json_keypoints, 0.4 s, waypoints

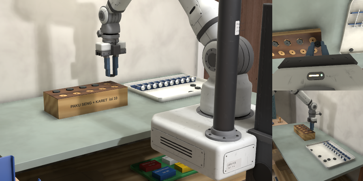R 641 19 115, -1 -1 -100, 0 -100 1, 22. Base. Camera -812 948 506, 78 -56 -26, -58 -81 0
{"arm": {"points": [641.8, 20.4, 234.9, 640.7, 40.4, 114.7, 640.5, -1.7, 115.1]}, "base": [0.0, 0.0, 0.000]}

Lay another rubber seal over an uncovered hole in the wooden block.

{"arm": {"points": [643.6, 40.5, 222.8, 642.6, 58.1, 102.7, 642.4, 22.3, 102.8]}, "base": [0.2, 0.0, 0.000]}
